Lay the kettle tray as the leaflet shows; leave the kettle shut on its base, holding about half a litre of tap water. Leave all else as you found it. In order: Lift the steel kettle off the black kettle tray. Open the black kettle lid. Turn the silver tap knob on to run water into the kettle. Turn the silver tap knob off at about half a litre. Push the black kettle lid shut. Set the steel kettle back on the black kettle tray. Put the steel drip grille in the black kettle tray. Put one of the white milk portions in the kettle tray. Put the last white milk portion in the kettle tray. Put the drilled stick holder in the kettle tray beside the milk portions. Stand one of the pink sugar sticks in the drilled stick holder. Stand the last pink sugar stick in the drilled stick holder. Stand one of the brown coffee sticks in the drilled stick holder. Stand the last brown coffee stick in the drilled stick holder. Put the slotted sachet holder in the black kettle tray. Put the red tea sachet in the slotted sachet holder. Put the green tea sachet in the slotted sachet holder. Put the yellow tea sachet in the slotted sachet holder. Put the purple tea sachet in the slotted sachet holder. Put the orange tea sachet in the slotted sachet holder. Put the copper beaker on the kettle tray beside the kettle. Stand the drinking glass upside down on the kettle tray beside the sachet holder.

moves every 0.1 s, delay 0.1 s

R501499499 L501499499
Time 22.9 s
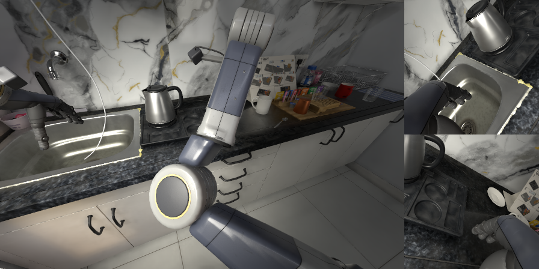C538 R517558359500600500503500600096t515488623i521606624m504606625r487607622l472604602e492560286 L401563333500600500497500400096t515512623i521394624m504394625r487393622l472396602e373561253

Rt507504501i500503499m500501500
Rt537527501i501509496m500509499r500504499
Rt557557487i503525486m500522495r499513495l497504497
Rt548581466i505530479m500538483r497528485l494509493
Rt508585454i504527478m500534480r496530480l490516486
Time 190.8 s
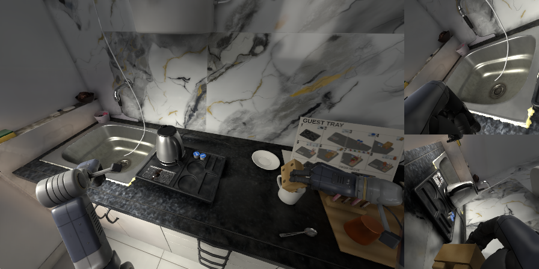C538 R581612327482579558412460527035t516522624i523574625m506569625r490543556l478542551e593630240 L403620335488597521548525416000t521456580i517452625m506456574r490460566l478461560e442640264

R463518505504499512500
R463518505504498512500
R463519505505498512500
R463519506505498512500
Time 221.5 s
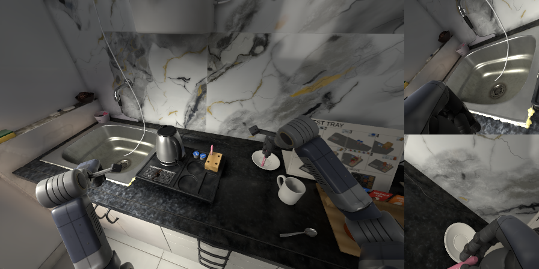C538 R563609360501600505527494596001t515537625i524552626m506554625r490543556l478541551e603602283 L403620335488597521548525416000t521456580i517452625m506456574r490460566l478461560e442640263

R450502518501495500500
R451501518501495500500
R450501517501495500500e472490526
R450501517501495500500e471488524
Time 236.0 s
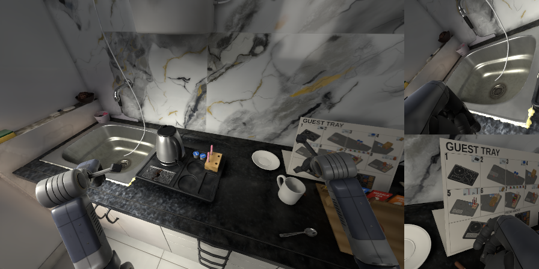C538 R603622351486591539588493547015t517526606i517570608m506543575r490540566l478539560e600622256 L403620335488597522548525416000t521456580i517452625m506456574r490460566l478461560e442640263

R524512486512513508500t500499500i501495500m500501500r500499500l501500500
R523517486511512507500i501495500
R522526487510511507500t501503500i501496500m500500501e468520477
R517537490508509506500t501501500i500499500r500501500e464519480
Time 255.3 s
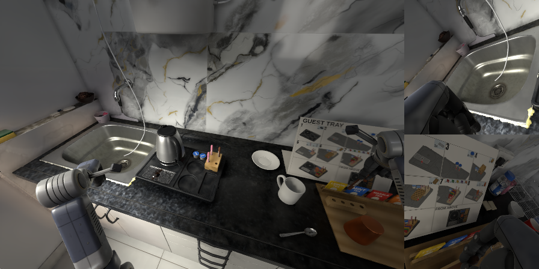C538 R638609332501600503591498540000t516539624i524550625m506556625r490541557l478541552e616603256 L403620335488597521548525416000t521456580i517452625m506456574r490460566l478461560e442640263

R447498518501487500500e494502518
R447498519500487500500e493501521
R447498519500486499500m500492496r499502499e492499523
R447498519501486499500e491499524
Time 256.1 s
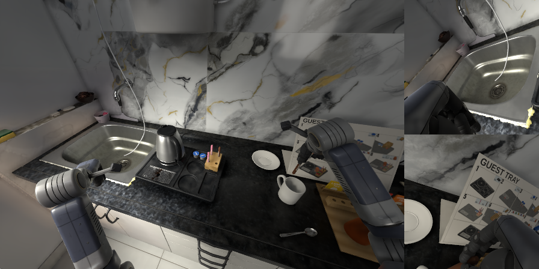C538 R592608349502600504568496573000t516538624i524550625m506556625r490543556l478542551e608603274 L403620335488597521548525416000t521456580i517452625m506456574r490460566l478461560e442640263

R448498518501487500500e484494527
R448497518501486499500e482493527
R448497519501486499500t499509497e480493527
R448498519501487500500e478492527
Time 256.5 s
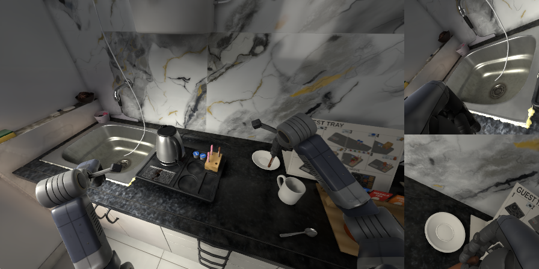C538 R569607357502600505552495585000t516538624i524550625m506556625r490543556l478542551e601600286 L403620335488597522548525416000t521456580i517452625m506456574r490460566l478461560e442640263

R448498518501487500500e477492525
R448498518501487500500e475491524
R448498518501487500500e474490523
R448498518501487500500e472490522
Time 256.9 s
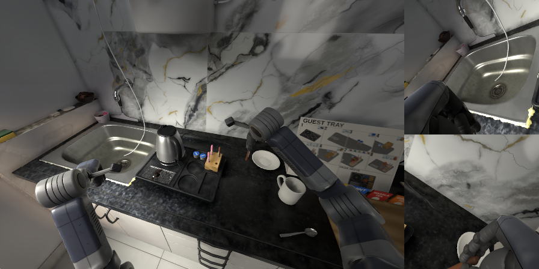C538 R546606366501600506534494594000t515538623i524550625m506556625r490543556l478542551e591596298 L403620335488597521548525416000t521456580i517452625m506456574r490460566l478461560e442640263

R448499518501487499500e471490520
R450503518501487499500e472493516
R462519513501490500500e479504507
R476536508501493501500e488516498
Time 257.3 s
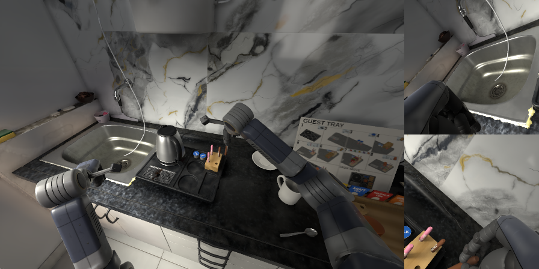C538 R523607374502600507515493599000t515538623i524550625m506556625r490543556l478542551e579592306 L403620335488597522548525416000t521456580i517452625m506456574r490460566l478461560e442640263

R489540503t499509497i499498500e496520493
R498532500
R502518499
R501506499500500500500
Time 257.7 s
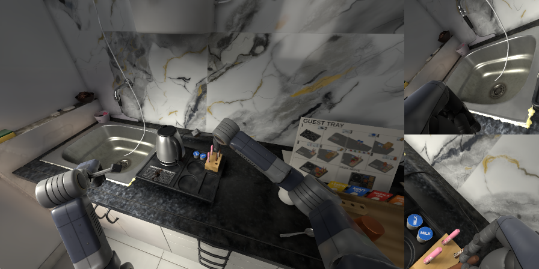C538 R516622377501600508509492599000t515539623i524550625m506556625r490543556l478542551e576599305 L403621335488597521548525416000t521456580i517452625m506456574r490460566l478461560e442640263

hold
hold
hold
hold
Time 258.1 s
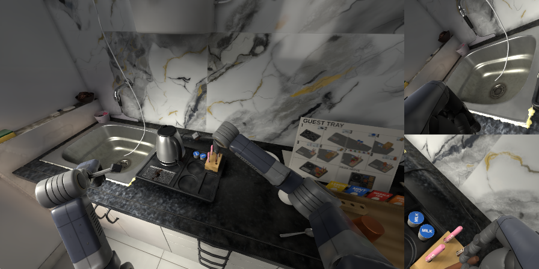C538 R516624377501600508508492599000t515539623i523549625m506556625r490543556l478542550e576600304 L403621335488597522548525416000t521456580i517452625m506456574r490460566l478461560e442640263

R502499499
R503499499
hold
hold
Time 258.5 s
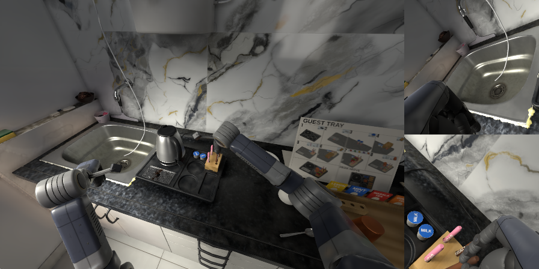C538 R517623377501600508509492599000t515539623i523549625m506556625r490543556l478542551e576600304 L403621335488597522548525416000t521456580i517452625m506456574r490460566l478461560e442640263

hold
R500501499499500500500
R500503499498500499500
R500504499
R500506498
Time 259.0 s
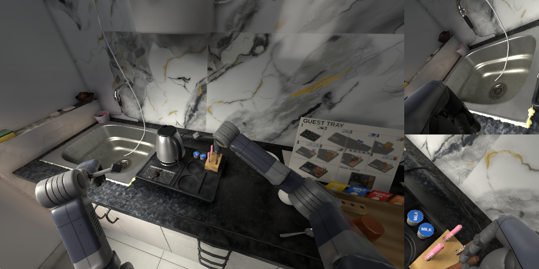C538 R517624377501600506509494599000t515539623i523549625m506556625r490543556l478542550e576600304 L403621335488597522548525416000t521456580i517452625m506456574r490460566l478461560e442640263

R500510498
R500513499
R501515499
R501514499
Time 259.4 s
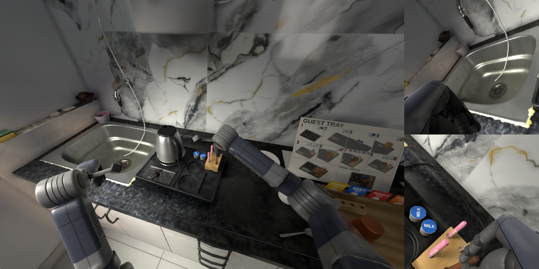C538 R517628377502600506508494599000t515539623i523549625m506556625r490543556l478542551e575602303 L403621335488597522548525416000t521456580i517452625m506456574r490460566l478461560e442640263

R501510499
R500506499
R500503499t499508497
hold
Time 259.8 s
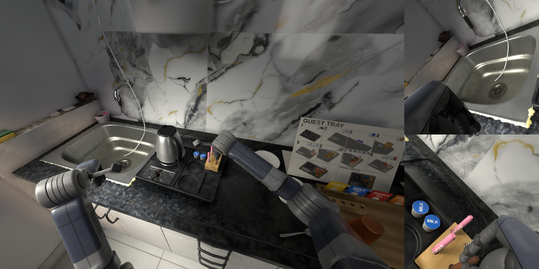C538 R517633377502600506508494599000t515539623i523549625m506556625r490543556l478542550e575605302 L403621335488597522548525416000t521456580i517452625m506456574r490460566l478461560e442640263

hold
hold
R500498499t499504499i500499500m500496498
Rt500500501i500500501m500499500
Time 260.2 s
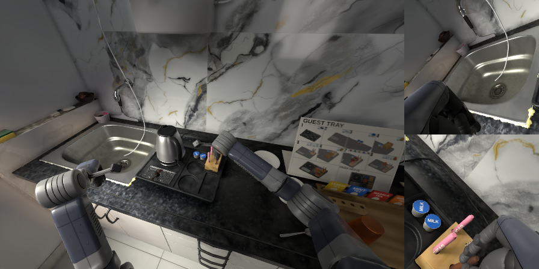C538 R517634377502600506508494599000t515538623i523549625m506556625r490543556l478542551e575605302 L403621335488597522548525416000t521456580i517452625m506456574r490460566l478461560e442640263

Rt500499500i500502500m500502500
R500497499t500498499i501506501m500503500
R501488499t500497499i501507501m500504500
R502479498t500492500i500514500m500508500r500499502l500499501e502489506
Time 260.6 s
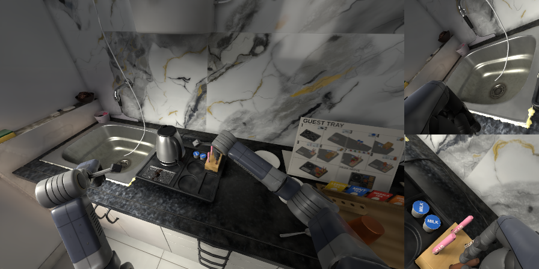C538 R517633377502600506508494599004t514535624i523550626m506559625r490543556l478542551e575604302 L403621335488597522548525416000t521456580i517452625m506456574r490460566l478461560e442640263

R508477496t500484501i500521500m500515500r501497503l501498505e507489504
R517481493t501477501i501527499m500521500r500499505l500499504e512494498
R532489488499501500500t501474500i500528499m500525500r500499503l501498504e522502488
R546497483t500473500i500527499m500526500r500500502l501499504e531509478
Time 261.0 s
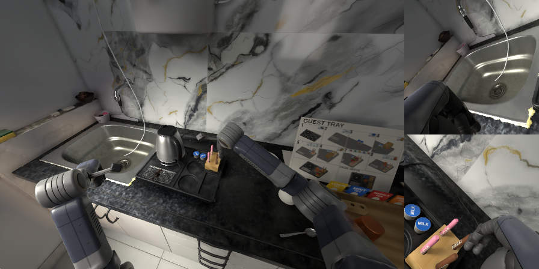C538 R522624375502600506509494599047t515516625i524576626m506578625r490541560l478540555e579601302 L403620335488597522548525416000t521456580i517452625m506456574r490460566l478461560e443640263

R552501480500502501500i500519500r500500502l501499504e534513472
R553501480i500511500r500500502e532512469
R552502480499501500500r500500502e529511467
R551501481499501499500r500500502e525509467
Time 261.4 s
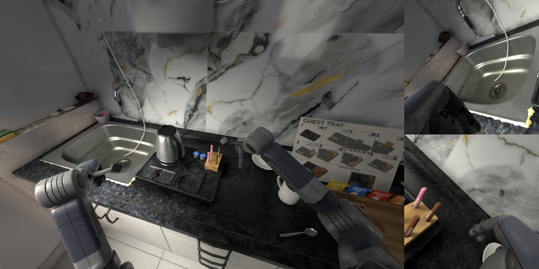C538 R544624367501600506511494599092t515493624i524600626m506600625r490541563l479539559e593606291 L403620335488597522548525416000t521456580i517452625m506456574r490460566l478461560e442640263

R551501481499502499500r500500502e523509466
R552501481r500500502e520508465
R552501480499501500500e518508464
R551501480500502500500e515507464
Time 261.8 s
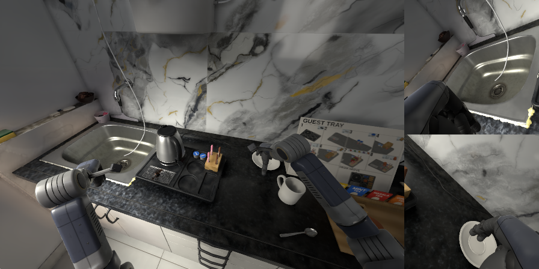C538 R567625359501600505513495599092t515493624i524601626m506600625r490541565l479539559e603610275 L403620335488597522548525416000t521456580i517452625m506456574r490460566l478461560e442640263

R551501479500502500500e512506465
R551501478499501500500e509504466
R550501477499501500500e507503467
R550501476499502500500e506503469
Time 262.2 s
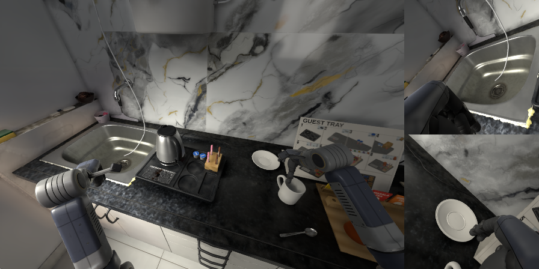C538 R590626350501600504515496599092t515493624i524601626m506600625r490541565l479539559e608613259 L403620335488597522548525416000t521456580i517452625m506456574r490460566l478461560e442640263

R549501475e504503471
R548500475500502500500e503501472
R548500473
R548501472499502500500
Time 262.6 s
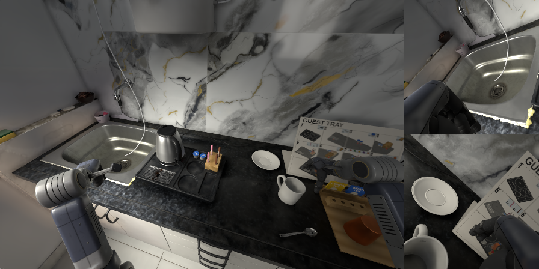C538 R611626340501600504518496598092t515493624i524601626m506600625r490541565l479539559e610614246 L403620335488597522548525416000t521456580i517452625m506456574r490460566l478461560e442640264

R547501471
R546501471499501500500
R546500470499502500500e503494481
R545500469e503493482
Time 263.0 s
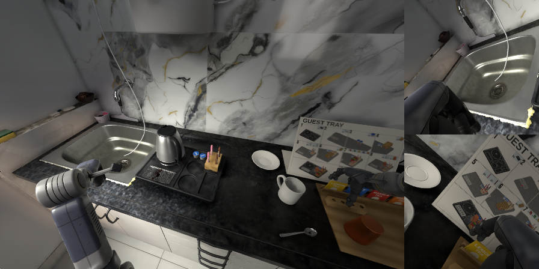C538 R632627328500600502520498598092t515493624i524601626m506600625r490541565l479539559e610614236 L403620335488597522548525416000t521456580i517452625m506456574r490460566l478461560e442640264

R544500467500502500500e502493484
R544501467e503493486
R544501467499502499500e502496493
R543500466e502497499
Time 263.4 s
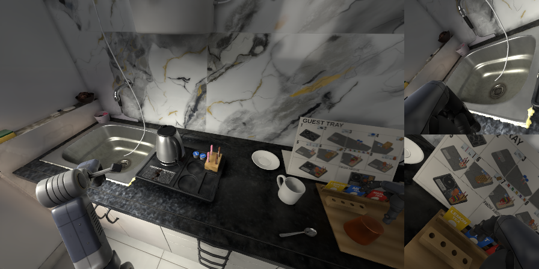C538 R652628314500600502522498597092t515493624i524601626m506600625r490541565l479539559e611611229 L403620336488597522548525416000t521456580i517452625m506456574r490460566l478461560e442640264

R543500466499501500500
R543501466499502500500
R543501466
R542502467500502500500
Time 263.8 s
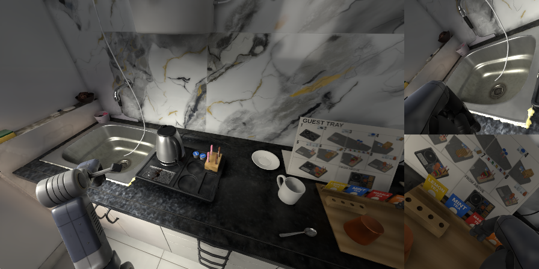C538 R672629299500600500525500597092t515493624i524601626m506600625r490541565l479539559e613608228 L402620336488597522548525416000t521456580i517452625m506456574r490460566l478461560e442640264

R539509469
R533517474499501500500
R519524484
R506526494
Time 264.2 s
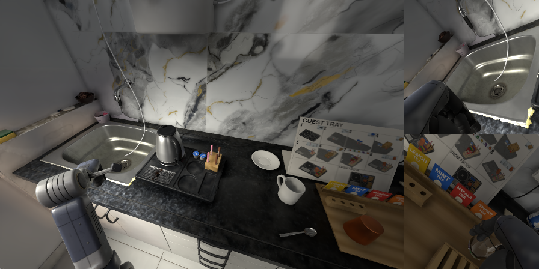C538 R688634287499600500526500596092t515493624i524601626m506600625r490541565l479539559e617601229 L402620336488597522548525416000t521456580i517452625m506456574r490460566l478461560e442640264

R499518499
hold
hold
hold
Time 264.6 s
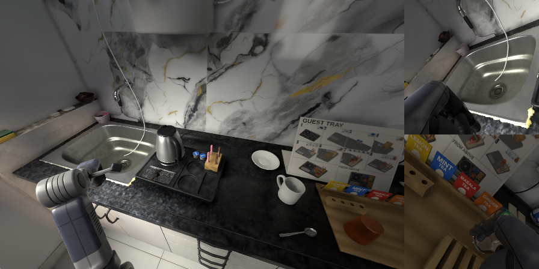C538 R688640287500600500526500596092t515493624i524601626m506600625r490541565l479539559e616603230 L402620336488597521548525416000t521456580i517452625m506456574r490460566l478461560e442640264

hold
hold
R498499499
R497499499e499500496
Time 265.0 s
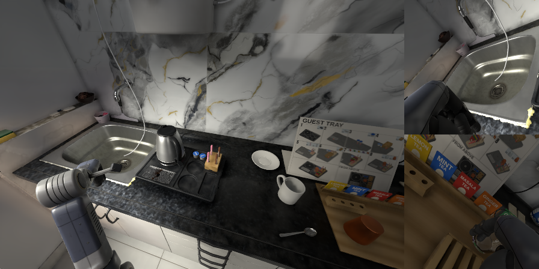C538 R688640287500600500526500596092t515493624i524601626m506600625r490541565l479539559e616603230 L402620336488597522548525416000t521456580i517452625m506456574r490460566l478461560e442640264

hold
hold
hold
hold
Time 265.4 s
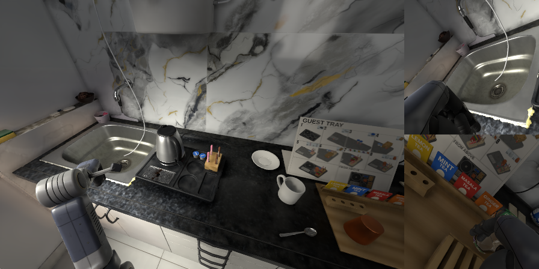C538 R688640287500600500526500596092t515493624i524601626m506600625r490541565l479539559e616603229 L402620336488597522548525416000t521456580i517452625m506456574r490460566l478461560e442640264

R501504498501504500500t500504500i500496500m500495500
R503509497501507499500
R502512497500505499500t500504500i500497500m501495500
R500512498t500504500i500497500m501495500
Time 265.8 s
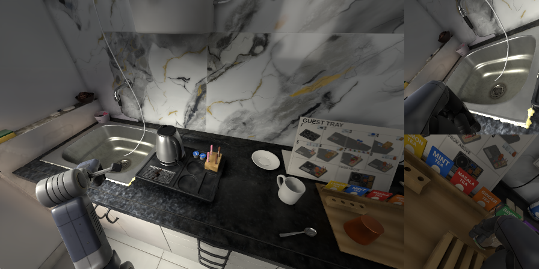C538 R689643286500600500532499595084t515497625i524597626m506596625r490541565l479539559e615605228 L402620336488597522548525416000t521456580i517452625m506456574r490460566l478461560e442640264

R499510499t500504500i500497500m500495500
R499506499t500503500i500497500m500495500
R499502499t500503500i500497500m500495500
R499500499t500503500i500497500m500499500
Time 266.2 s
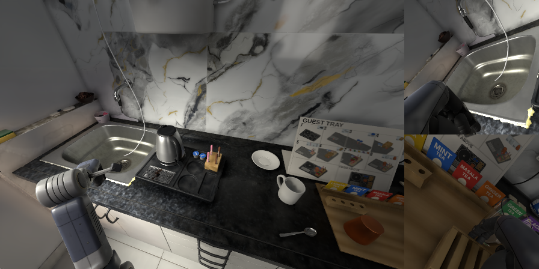C538 R689647286500600500533500595075t515501625i524593626m506590625r490541565l479539559e614606229 L402620336488597521548525416000t521456580i517452625m506456574r490460566l478461560e442640264

Rt500503500i500497500m500501500
Rt500498500i500497500
Ri500497500
Ri500497500
Ri500497500
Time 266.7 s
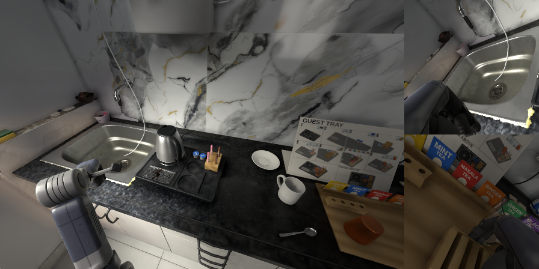C538 R689647286500600500533500595074t515500625i524589626m507590625r490541565l479539559e614606229 L402620336488597522548525416000t521456580i517452625m506456574r490460566l478461560e442640264

R499497499t500499500i500497500
R499487499t501500500i500501500m500499500
R499474499t501514501i500495500m500493500r500500499l500501499
R498457499t501528499i499489499m500487498r500500497l500500498
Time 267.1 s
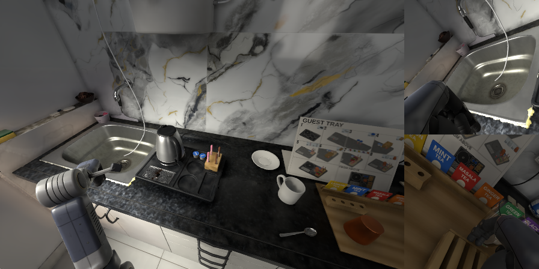C538 R689644286501600500533500595073t515500625i524587626m507590625r490541565l479539559e614606229 L402620336488597522548525416000t521456580i517452625m506456574r490460566l478461560e442640264

R493447501500499500500t502536496i499483499m499483497l501500497e509480494
R475453508500494500500t499493499i500499500m500498500r500499502l500500502
R458468514500490501500t499489500i501496500m500497501e496508499
R469485510500493501500t499496501i501496500m500498502l500500502e495512504
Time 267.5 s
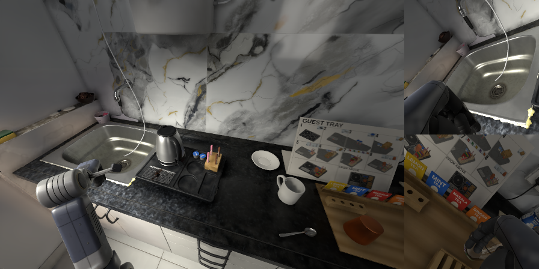C538 R682625289501600500527500596041t515520624i523576625m506577624r490540565l479539558e617601226 L402620336488597522548525416000t521456580i517452625m506456574r490460566l478461560e442640264

R489495503t500504500i500495500m500496501
Rt500505500i500495500m500496500
Rt500506500i500495500m500495500
R499500499t500505500i500495500m500495500
